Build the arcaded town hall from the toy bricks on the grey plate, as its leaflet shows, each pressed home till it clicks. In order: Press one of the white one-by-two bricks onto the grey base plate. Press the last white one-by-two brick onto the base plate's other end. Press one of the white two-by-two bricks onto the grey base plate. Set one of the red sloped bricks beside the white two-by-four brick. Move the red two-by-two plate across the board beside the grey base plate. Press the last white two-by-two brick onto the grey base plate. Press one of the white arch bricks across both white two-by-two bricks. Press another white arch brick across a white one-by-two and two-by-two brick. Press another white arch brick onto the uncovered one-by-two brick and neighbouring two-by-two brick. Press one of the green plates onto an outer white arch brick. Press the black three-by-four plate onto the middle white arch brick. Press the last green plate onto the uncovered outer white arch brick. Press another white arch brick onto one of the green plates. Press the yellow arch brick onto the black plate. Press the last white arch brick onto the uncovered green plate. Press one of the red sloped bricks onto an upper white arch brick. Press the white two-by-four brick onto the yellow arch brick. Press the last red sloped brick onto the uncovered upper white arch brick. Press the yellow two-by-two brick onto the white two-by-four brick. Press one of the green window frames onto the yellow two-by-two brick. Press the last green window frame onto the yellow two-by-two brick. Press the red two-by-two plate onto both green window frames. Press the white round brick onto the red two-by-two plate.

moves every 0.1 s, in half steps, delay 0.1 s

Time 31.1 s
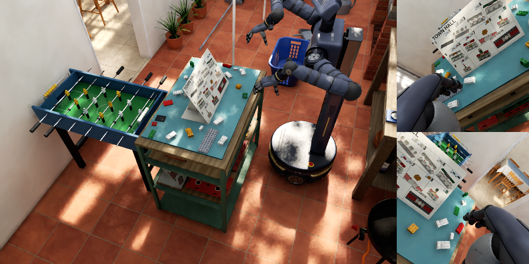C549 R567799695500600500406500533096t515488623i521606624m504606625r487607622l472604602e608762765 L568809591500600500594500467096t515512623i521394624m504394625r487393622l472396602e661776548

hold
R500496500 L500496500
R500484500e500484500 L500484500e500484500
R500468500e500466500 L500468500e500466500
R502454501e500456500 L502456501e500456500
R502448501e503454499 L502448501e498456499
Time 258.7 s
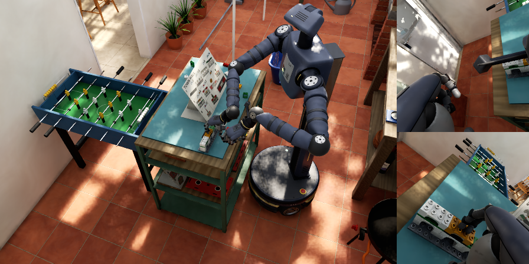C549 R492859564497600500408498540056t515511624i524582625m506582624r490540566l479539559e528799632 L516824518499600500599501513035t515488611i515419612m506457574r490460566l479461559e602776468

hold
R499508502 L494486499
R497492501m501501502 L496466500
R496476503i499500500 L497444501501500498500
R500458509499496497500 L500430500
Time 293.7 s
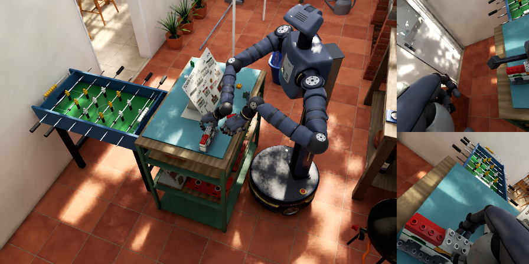C549 R483856567499600499409499542028t515524624i524567626m507567625r490543556l478542551e526795635 L516807518500600500599500513035t515488611i515419612m506457574r490460566l479461559e600773468

Rt500497500i500504500m500504500
R500498500t500493500i500508500m500508500r500499502l500499501
R500488500t500487500i500514500m500514500r500500504l500499504
R500478500t500490500m499511500r500499504l500499503
R500476500i500507500r500498506l501498504
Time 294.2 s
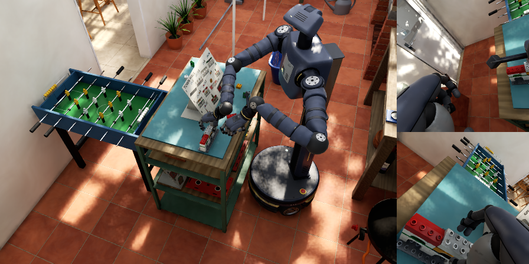C549 R484855567499600499409499542050t515515624i524579626m507579626r490542559l478541554e525795636 L516807518500600500599500513035t515488611i515419612m506457574r490460566l479461559e600773468

R503478499r500498505l501499504
R516486494r500499504l501499504
R530496488501500498500
R537500482r500500502l500500502
R535502483503500499500
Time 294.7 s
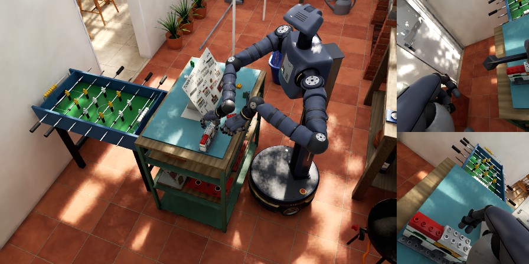C549 R488851566499600499409500542057t515511624i524583626m506583626r490541565l479539559e525793635 L516807518500600500599500513035t515488611i515419612m506457574r490460566l479461559e600772468

R520508490
R508514497
R502518501
R499520502i500500499
R501526503
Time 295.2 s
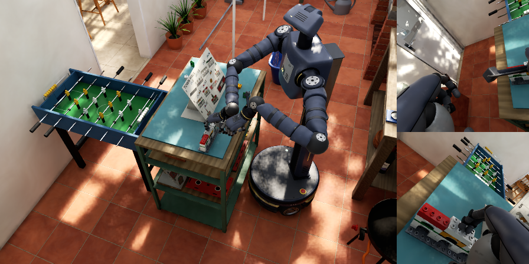C549 R492853564499600500409499542057t515511624i524582626m506583625r490540566l479539560e527795632 L516807518500600500599500513035t515488611i515419612m506457574r490460566l479461559e600772468

R502534501e504508500
R502540501i499501500
R501542503499500493500
R501542503
Ri500501501m501500503
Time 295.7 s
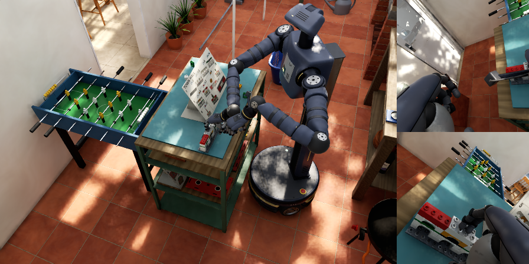C549 R492855563495600501409495542057t515511624i524582624m506583623r490540566l479539560e527795631 L517807518500600500599500513035t515488611i515419612m506457574r490460566l479461559e600772468

Rm501500503
hold
R501536503i500502502m501501504
R498514504
R496490503
R495478502
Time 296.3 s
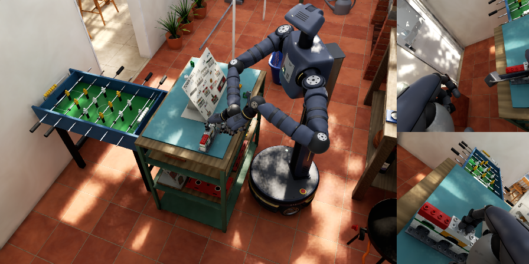C549 R492854563496600501409496542058t515511624i524583626m507583626r490540566l479539560e527795632 L517807518500600500599500513035t515488611i515419612m506457574r490460566l479461559e600772468

R496468503i499500500
R501462503i500499499m500499498
R504464502
R503478499
R498494499
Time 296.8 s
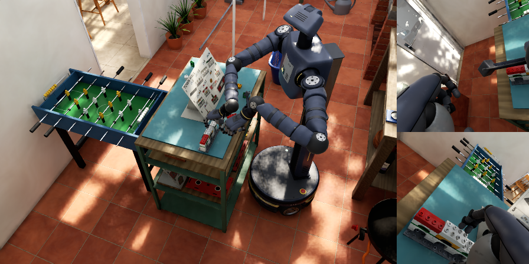C549 R492846564500600500409500542057t515511624i524583626m507582626r490540566l479539560e525792633 L516807518500600500599500513035t515488611i515419612m506457574r490460566l479461559e600772468

hold
hold
hold
Rt500498501i499503501m499495498
Rt500491501i496511501m498481489
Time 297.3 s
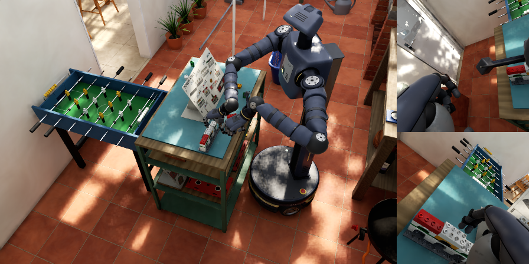C549 R492846564500600500409500542057t515511624i524583625m507583625r490540566l479539560e525791633 L516807518500600500599500513035t515488611i515419612m506457574r490460566l479461559e600772468

Rt500483500i494518500m498468472
Rt500481498i494517498m500468460
Rt501486498i498512498m499481464
Rm500491476
Ri497503498m501498490
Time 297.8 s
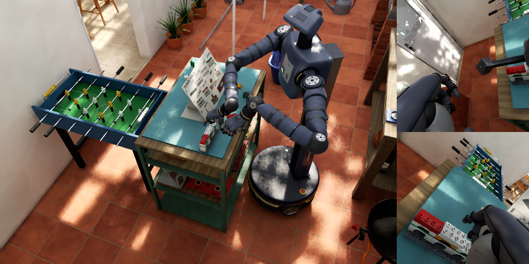C549 R492846564500600500409500542068t515491624i518602625m505545586r490540566l479539560e525791633 L515807518500600500599500513035t515488611i515419612m506457574r490460566l479461559e600772468

Rt500499500m501500496
hold
Rt500503501i499493502 L500498500
R504488506500490500500t500511501i499482498 L500490500
R507474512500476500500t500513501i500482495e483482536 L500478500
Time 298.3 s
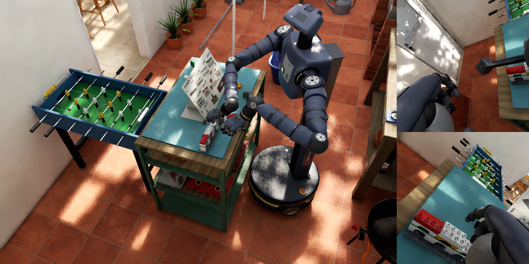C549 R492846564500600500409500542071t515488623i516604624m506544575r490540566l479539560e525791633 L516807518500600500599500513035t515488611i515419612m506457574r490460566l479461559e600772468

R517470530500462500500t500512500i500486489e474476563 L501464503
R529476547500450500500t500509496i501488485e473480594 L500456504
R535488557500442500500t500510490i501490489e479486605 L500460504
R536496559500440500500t500512483i500496494 L499468502
R537504557500442500500t500510486i500498499 L500482500
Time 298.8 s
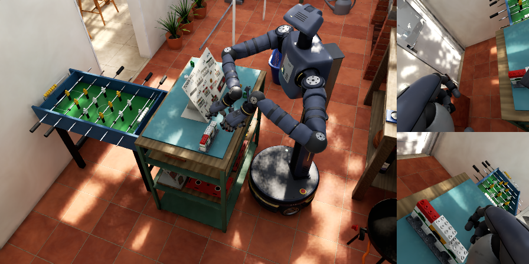C549 R498840573500600500400500504038t516507621i516577609m506544575r490540566l479539560e520787653 L516798518500600500599500513035t515488611i515419612m506457574r490460566l479461559e598771468

R536508555501442498500t500505497i501497499m500500499
R536514555501442498500t500503504i501493498m500500497r500500498l500500498e510490600
R535518557498442499500t500502498i500501500m500499500r500499500l501500500e517488599
R533522556498442499500t500503496i500498499m500499499r500500499l500500499
R532524553501442498500t500497496i500504501m500500501r500500501l500500501
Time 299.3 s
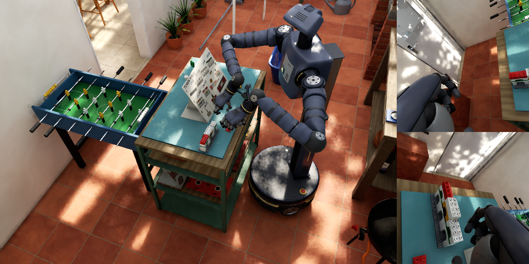C549 R508843588499600500413500450025t516517612i517572607m506544573r490540565l479539559e521784681 L516796518500600500599500513035t515488611i515419612m506457574r490460566l479461559e598770468

R533530551501442498500t500499499i500501501
R532534549500442500500t500500499i499503501
R529540545500442500500e523478553
R526544543500442500500
R524550538501442498500
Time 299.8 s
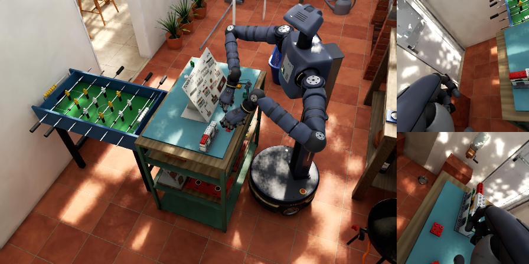C549 R517851602499600500453500412027t516518607i516575608m506544574r490540566l478539560e529781701 L516796518500600500599500513035t515488611i515419612m506457574r490460566l479461559e598770468

R522554533499442497500
R516550523498446499500
R508548515500454500500
R504546511502458501500e490514480
R504542506500464500500e504548497
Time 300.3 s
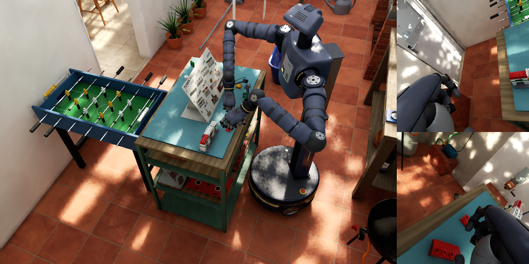C549 R522865610500600500501500400026t516518607i516576608m506544574r490540566l478539560e527773700 L516796518500600500599500513035t515488611i515419612m506457574r490460566l479461559e598770468

R505536504498474499500
R503520504499486502500
hold
hold
hold
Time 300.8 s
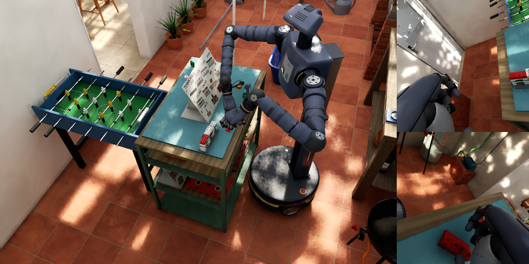C549 R522873611500600500521500402026t516518607i516576608m506544574r490540566l478539560e528782699 L516796518500600500599500513035t515488611i515419612m506457574r490460566l479461559e597770468

hold
R500524500
R501546498
R501542498
R498524499
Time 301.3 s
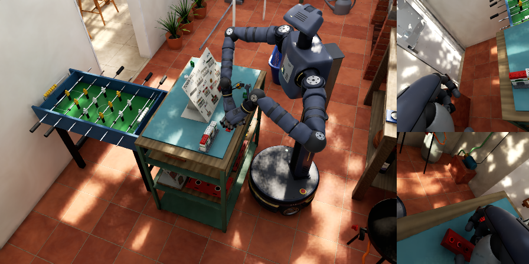C549 R522878611500600500521500402026t516518607i516576608m506544574r490540566l478539560e528785698 L516796518500600500599500513035t515488611i515419612m506457574r490460566l479461559e597770468

R500510500
hold
hold
hold
hold
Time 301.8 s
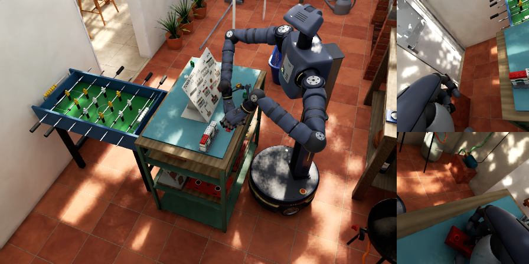C549 R522881611499600500521500402026t516518607i516576608m506544574r490540566l478539560e528787697 L516796518500600500599500513035t515488611i515419612m506457574r490460566l479461559e598770468

hold
Rt501504500i501496500
Rt501505500i501495500
Ri501495500
Ri500495500
Ri500495500
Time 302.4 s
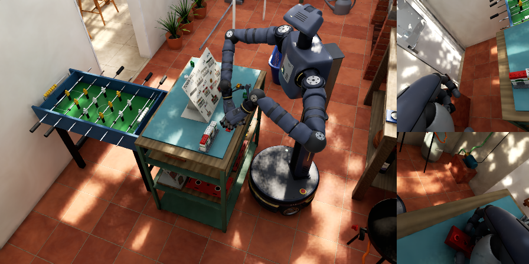C549 R522881611499600500521500402020t517523607i517571608m506544574r490540566l478539560e528787697 L516796518500600500599500513035t515488611i515419612m506457574r490460566l479461559e598770468

Ri500495500
Rt500501500i500499500
Rt500502499i500498499
Rt500505498i501495497m500500497r500500497l501500497
Rt500507497i501493496
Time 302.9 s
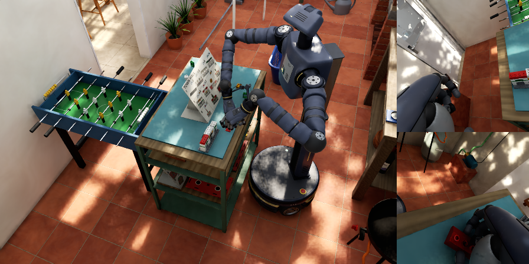C549 R522881611499600500521500402017t517524607i517567608m506544574r490540566l478539560e528787697 L516796518500600500599500513035t515488611i515419612m506457574r490460566l479461559e597770468

Ri501493497m500500497r500500497
R500494500t501507498i502491497m500500497r500500497l501501497
R499486502m500500497r500500497
R499478502m500500497
R500472500500504500500m500500497r500500497l500500498e497476505
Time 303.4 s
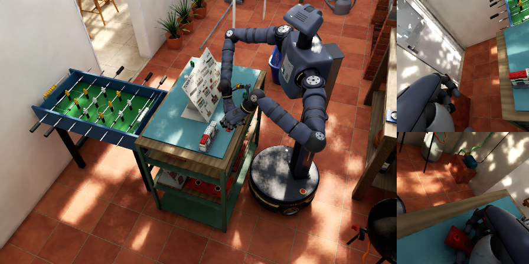C549 R522879611499600500521500402016t518525607i518567608m506544569r490540561l479540555e528787698 L516796518500600500599500513035t515488611i515419612m506457574r490460566l479461559e597770468

R498458499501520498500e496456509
R498446499501536498500m500500497r500501497l500500498e505462522
R496446494500546500500e519494535
R494450490500550500500m500500497l500501498e526520539
R485452489500554500500i501491496m500501498r499501499
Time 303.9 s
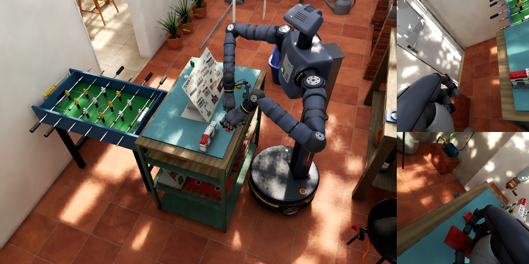C549 R521866610500600500493500400016t518525607i518567608m506544565r491541557l479540552e529780703 L516796518500600500599500513035t515488611i515419612m506457574r490460566l479461559e598770468

R479452483500560500500
R474454476500562500500
R469458472500564500500r500501499l500501500
R468462469500562500500
R466466468499562502500e477518451
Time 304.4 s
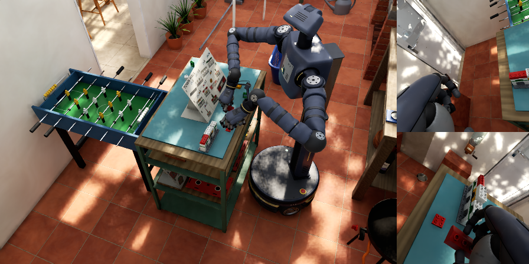C549 R515854604500600500440501420016t518525607i518567608m506545563r490542556l478541551e532789704 L516796518500600500599500513035t515488611i515419612m506457574r490460566l479461559e598770468

R463472467499562502500
R459474465500562500500
R460480463500562500500
R460486463500562500500e476512415
R460492463500560500500
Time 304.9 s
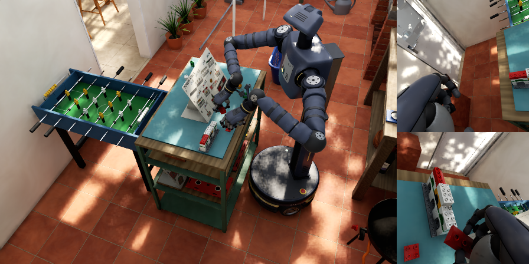C549 R504847595500600500406500467016t518525607i518567608m506545563r490542556l478542551e526794687 L516796518500600500599500513035t515488611i515419612m506457574r490460566l479461559e597770468

R458496462502560501500e483506405
R460506463502562501500e488506404
R460512463500562500500e496508405
R470530470500554500500e506520418
R482550482500544500500e512528437
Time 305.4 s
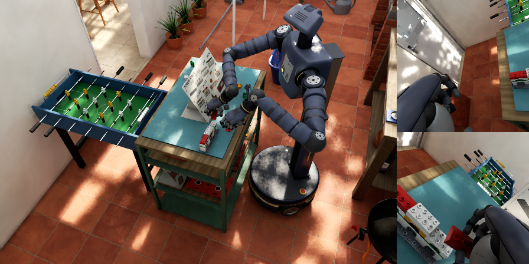C549 R493848585501600500403501524016t518525607i518567608m506545563r490542556l478542551e522796662 L516796518500600500599500513035t515488611i515419612m506457574r490460566l479461559e598770468

R492554494500528500500
R497548501501512503500
R499532502
R500514500
hold
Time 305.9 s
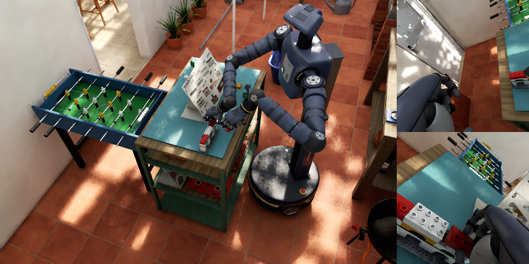C549 R491860583500600500409500541016t518525607i518567608m506545563r490542556l478542551e525803653 L516796518500600500599500513035t515488611i515419612m506457574r490460566l479461559e598770468

hold
hold
R497504496501498498500
R494508493502496496500
R496508494
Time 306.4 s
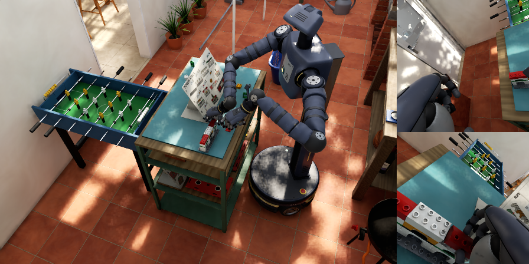C549 R490861583500600501408500540016t518525607i518567608m506545563r490542556l478542551e525803652 L516796518500600500599500513035t515488611i515419612m506457574r490460566l479461559e598770468

R499506497
R502506501
R502508501
hold
R500504500501500498500
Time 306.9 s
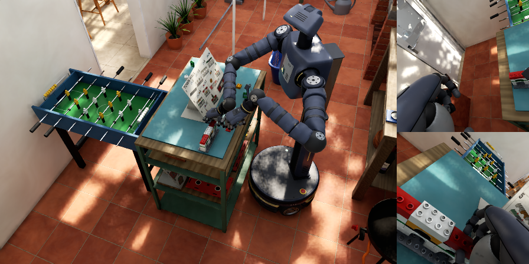C549 R490862582501600501408500539016t518525607i518567608m506545563r490542556l478542551e526804651 L516796518500600500599500513035t515488611i515419612m506457574r490460566l479461559e598770468

hold
hold
R501502503
R501500503503502499500
R501502503
R502504501
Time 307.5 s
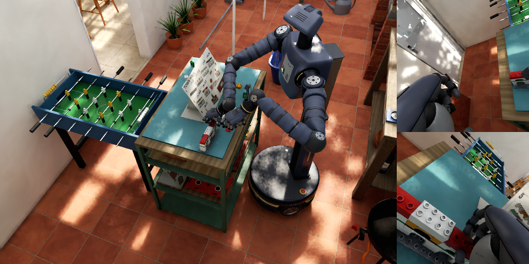C549 R490862582502600503408501540016t518525607i518567608m506545563r490542556l478542551e526804651 L515796518500600500599500513035t515488611i515419612m506457574r490460566l479461559e598770468

hold
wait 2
R501500503
R501496503
R501496503503502499500
hold
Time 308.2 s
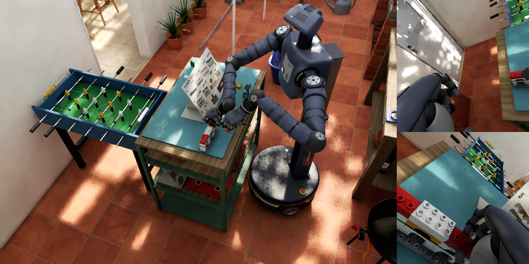C549 R490862582502600503408501540016t518525607i518567608m506545563r490542556l478542551e526804651 L516796518500600500599500513035t515488611i515419612m506457574r490460566l479461559e598770468

R500498500
R500500500
R500504500
R500506500
hold
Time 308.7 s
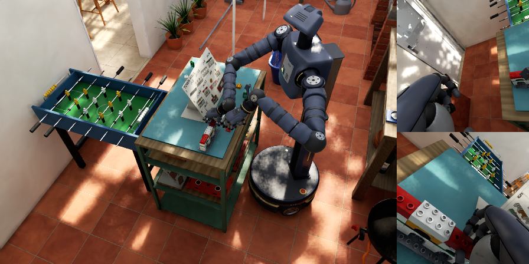C549 R490862583502600504409501541016t518525607i518567608m506545563r490542556l478542551e526804650 L516796518500600500599500513035t515488611i515419612m506457574r490460566l479461559e598770468

hold
R500500500
R500496500
R499496502503502499500
R501498503
hold
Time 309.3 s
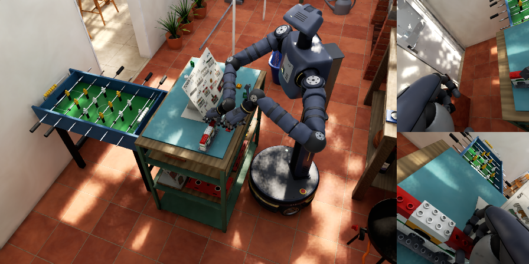C549 R490862583503600504409501541016t518525607i518567608m506545563r490542556l478542551e526804650 L515796518500600500599500513035t515488611i515419612m506457574r490460566l479461559e598770468

hold
R499504502
R500506500
R500504500
hold
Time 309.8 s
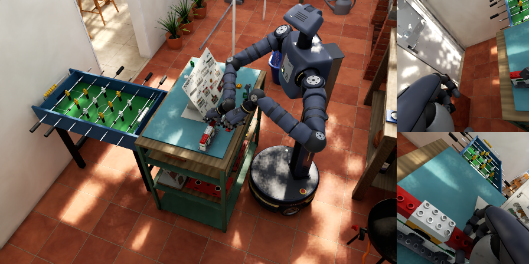C549 R490862583503600505409500541016t518525607i518567608m506545563r490542556l478542551e526804649 L516796518500600500599500513035t515488611i515419612m506457574r490460566l479461559e598770468

hold
R501502503501502498500
R501500503503502499500
R501502503
R500504500
hold
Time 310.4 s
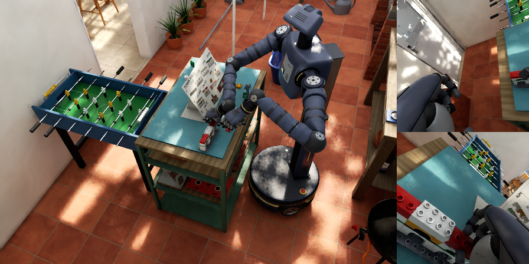C549 R491862583503600506409500542016t518525607i518567608m506545563r490542556l478542551e526804649 L516796518500600500599500513035t515488611i515419612m506457574r490460566l479461559e598770468

hold
hold
R501502503501502498500
R501500503503502499500
R501502503
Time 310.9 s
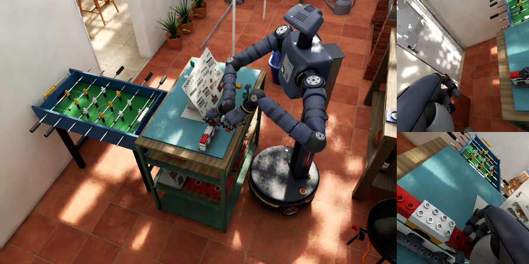C549 R491862583503600506410500543016t518525607i518567608m506545563r490542556l478542551e526804649 L516796518500600500599500513035t515488611i515419612m506457574r490460566l479461559e598770468

R501504503
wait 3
R501500503
R501496503
R501496503503502499500
Rt499507497r500501500
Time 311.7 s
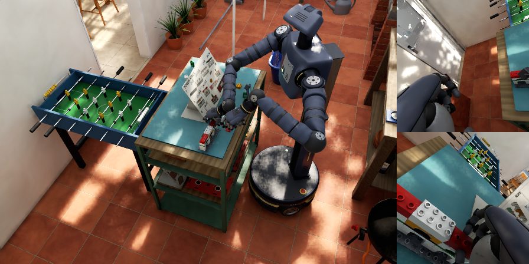C549 R491862584504600507410500543016t518525607i518567608m506545563r490542556l478542551e526804648 L515796518500600500599500513035t515488611i515419612m506457574r490460566l479461559e598770468

hold
R500500500
R500504500
R500506500
R500506500
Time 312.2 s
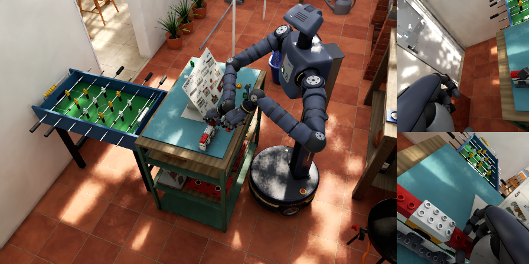C549 R491862584504600508410500544016t517525607i518567608m506545563r490543556l478542551e526804648 L516796518500600500599500513035t515488611i515419612m506457574r490460566l479461559e597770468

hold
hold
hold
R500500500e496492500
R500496500501500498500
R501496503
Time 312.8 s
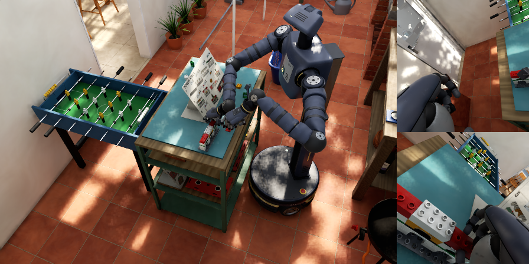C549 R491862584504600508410500544016t517525607i518567608m506545563r490543556l478542551e526803648 L516796518500600500599500513035t515488611i515419612m506457574r490460566l479461559e598770468

R501496503503502499500
R501498503
R500500500
R500504500
R500506500
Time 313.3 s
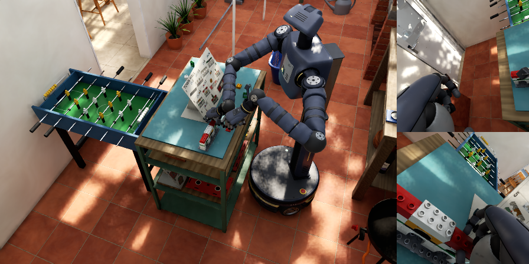C549 R491862584505599510410500545016t517525607i518567608m506545563r490543556l478542551e526803647 L516796518500600500599500513035t515488611i515419612m506457574r490460566l479461559e597770468

R500504500
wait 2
R501502503
R501500503503502499500
R501502503
R501504503
hold
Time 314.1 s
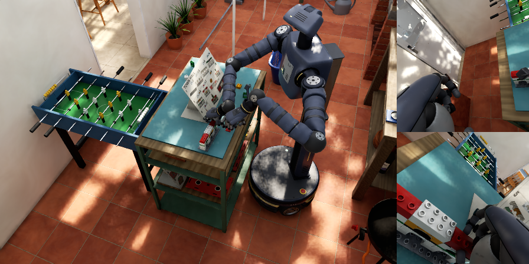C549 R491862584505599511411500545016t517525606i518567608m506545563r490543556l478542551e526803647 L516796518500600500599500513035t515488611i515419612m506457574r490460566l479461559e597770468

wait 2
R501502503
R500500504503502499500
R500502504
R501504503
hold
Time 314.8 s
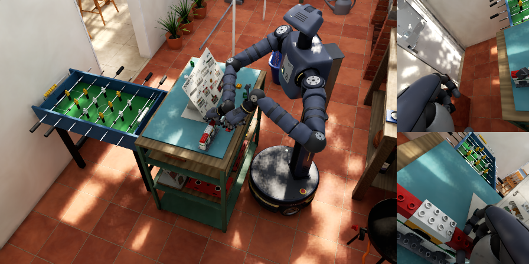C549 R491862584505599512411499546016t517525606i518567608m506545563r490543556l478542551e526803646 L516796518500600500599500513035t515488611i515419612m506457574r490460566l479461559e597770468

hold
R502502501t500503499i500495498
R502500501t500501500i500499500
R502498501t500498500i500501500
Rt500496501i500503500
Rt500495501i500504500
R500496500t499494500i499507500m500499503r500499502l500499501
R500486500t499497499m500499507r500500504l500500503
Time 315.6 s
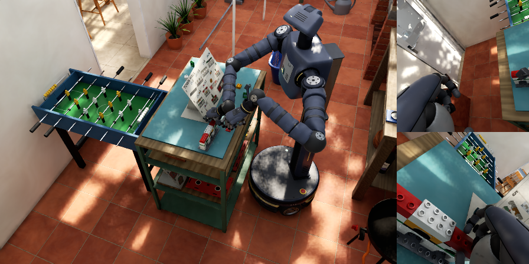C549 R491862585505599512411499546021t517522607i518570608m506545563r490543556l478542551e526803646 L516796518500600500599500513035t515488611i515419612m506457574r490460566l479461559e597770468

R498476499i499503499m500498507r500499504l500499503
R500470500m500499507l501498506
R503472499498500499500r500497504
R513484495493500501500m500501503r500498504l500500503
R524494491488500506500r500499504l500500502
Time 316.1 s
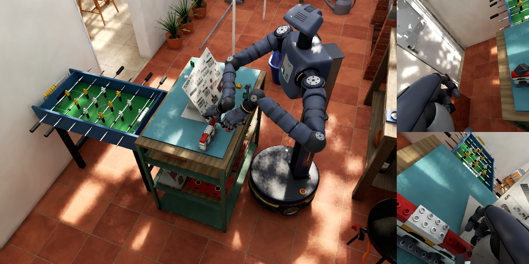C549 R491856584505599511411500546026t516519606i516575607m506543572r490541561l479539557e525801647 L516796518500600500599500513035t515488611i515419612m506457574r490460566l479461559e597770468

R529500490485500508500m500500501r500500502
R530502488486500507500m500500501r500500502
R520510492492500503500
R505520498497500501500e502504501
R499522502
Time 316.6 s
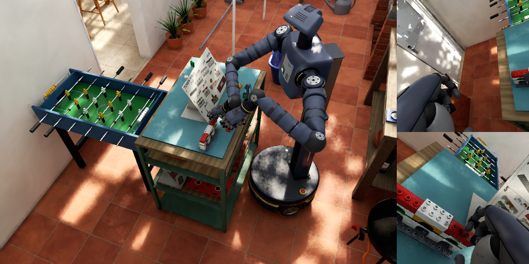C549 R498856581500600500411500546026t516519606i516575607m506544574r490540566l478539559e526804650 L516796518500600500599500513035t515488611i515419612m506457574r490460566l479461559e597770468

R499524502
R499526502i499501502
R501530503
R501536503i499503505
R501540503i499503506
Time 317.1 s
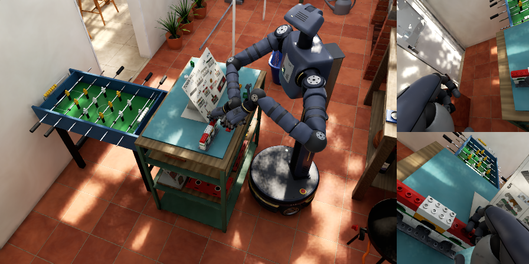C549 R497860581498600500411498546025t516519606i517574604m506544574r490540566l478539559e526805650 L516795518500600500599500513035t515488611i515419612m506457574r490460566l479461559e598770468

R504538502
Ri498505508
Ri498505509
Ri498506510
R504534500i498507511
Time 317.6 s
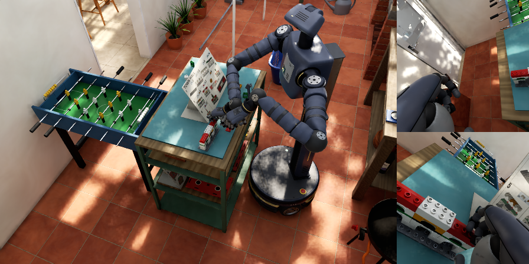C549 R497860582496600500411496546025t516519606i517573603m506544574r490540566l478539559e527806650 L517796518500600500599500513035t515488611i515419612m506457574r490460566l479461559e598770468

R505512498
R504490497
R503482499
R499476502
R499466502i499501499e490478502
